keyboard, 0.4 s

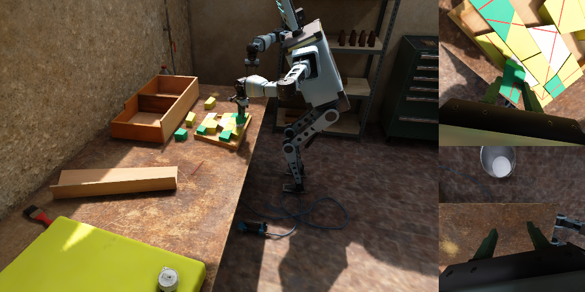R 233 875 2306, 0 100 0, 100 0 -4, 61. L 108 883 1628, 0 100 0, -33 0 95, 42. Base. Camera 1007, -2 56 83, 100 3 0

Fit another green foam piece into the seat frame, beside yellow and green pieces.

L> a34 s95 q37 x1
